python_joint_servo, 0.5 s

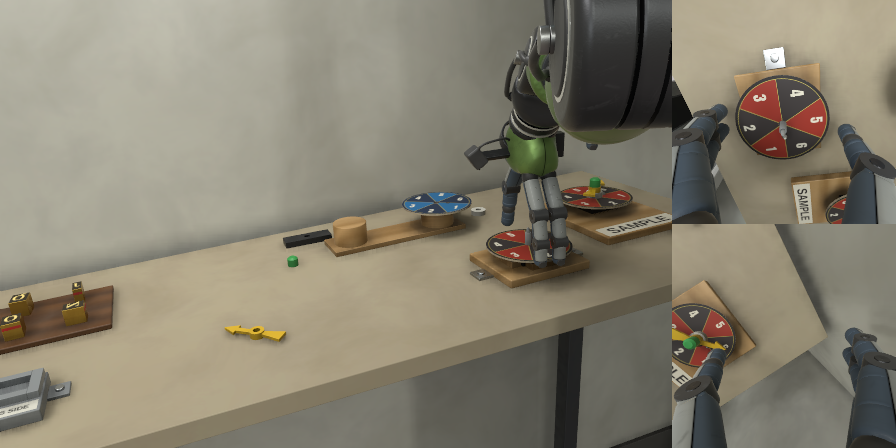R joints -1 28 63 17 -115 27, 622 -187 123, 22 0 -98, 89 -40 20, 126, tips 0 -75 146, 12 74 147, -12 74 147. L joints -29 -14 101 -15 -49 -157, 404 68 46, 1 1 -100, 98 -20 1, 122, tips 0 70 146, 12 -69 147, -12 -69 147. Torso joints 805. Camera -224 502 352, 90 -25 -35, -30 -95 -9
right.servo_j([-0.010, 0.495, 1.104, 0.297, -2.014, 0.464])
right.gripper.move(0.126)
right.move_thumb(0.000, -0.075, 0.146)
right.move_index(0.012, 0.074, 0.147)
right.move_middle(-0.012, 0.074, 0.147)
left.servo_j([-0.509, -0.244, 1.767, -0.270, -0.858, -2.734])
left.gripper.move(0.122)
left.move_thumb(0.000, 0.070, 0.146)
left.move_index(0.012, -0.069, 0.147)
left.move_middle(-0.012, -0.069, 0.147)
torso.move(0.805)

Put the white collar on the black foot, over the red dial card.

right.servo_j([-0.009, 0.498, 1.099, 0.297, -2.012, 0.463])
left.servo_j([-0.493, -0.127, 1.795, -0.302, -1.018, -2.691])
left.gripper.move(0.081)
left.move_thumb(0.000, 0.048, 0.146)
left.move_index(0.012, -0.046, 0.147)
left.move_middle(-0.012, -0.046, 0.146)
